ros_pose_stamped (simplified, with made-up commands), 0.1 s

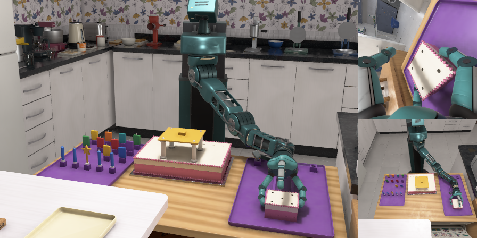R 809 257 62, 86 -12 -50, -48 17 -86, 104, tips 0 -60 153, 52 30 152, -52 30 152. Base. Camera 1989 38 653, -95 -7 -29, -8 100 1
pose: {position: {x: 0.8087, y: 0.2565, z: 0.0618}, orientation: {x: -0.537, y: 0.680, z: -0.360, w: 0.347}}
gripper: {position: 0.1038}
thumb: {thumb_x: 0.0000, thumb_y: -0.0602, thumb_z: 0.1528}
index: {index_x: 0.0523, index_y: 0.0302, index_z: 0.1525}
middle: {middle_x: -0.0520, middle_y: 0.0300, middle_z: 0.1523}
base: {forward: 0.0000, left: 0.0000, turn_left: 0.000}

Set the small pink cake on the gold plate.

pose: {position: {x: 0.8086, y: 0.2564, z: 0.0620}, orientation: {x: -0.537, y: 0.680, z: -0.360, w: 0.347}}
gripper: {position: 0.0596}
thumb: {thumb_x: 0.0000, thumb_y: -0.0474, thumb_z: 0.1528}
index: {index_x: 0.0287, index_y: 0.0164, index_z: 0.1504}
middle: {middle_x: -0.0284, middle_y: 0.0162, middle_z: 0.1503}
